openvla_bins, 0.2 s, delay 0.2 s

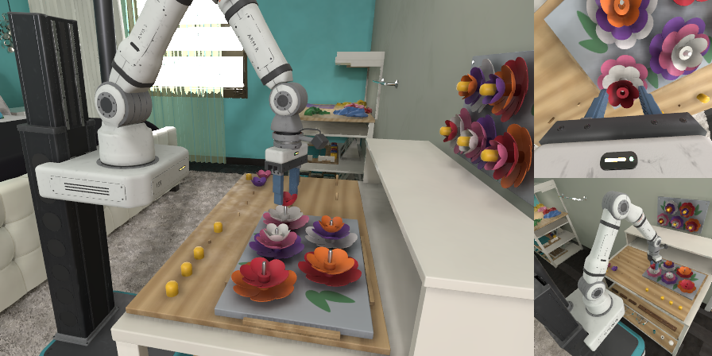R 46 41 777, -1 95 32, -60 25 -76, 53. Base. Camera 1148, 1 -95 -32

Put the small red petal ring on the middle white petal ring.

128 136 130 128 128 128 104 128 128 128
